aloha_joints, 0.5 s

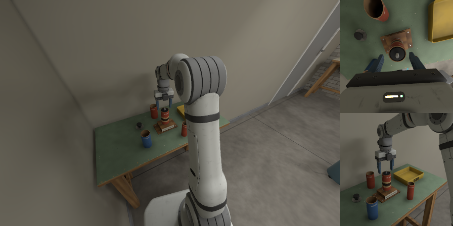R joints -4 21 92 0 67 -1, 592 36 182, 1 0 -100, 9 -100 0, 72. Torso joints 432. Base. Camera 6 131 624, 75 -17 -64, -22 -97 0
[-0.065, 0.360, 1.608, 0.005, 1.169, -0.022, 0.65, 0.432, 0.000, 0.000, 0.000]

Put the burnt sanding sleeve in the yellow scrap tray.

[-0.063, 0.406, 1.691, -0.002, 1.041, 0.273, 0.65, 0.432, 0.000, 0.000, 0.000]
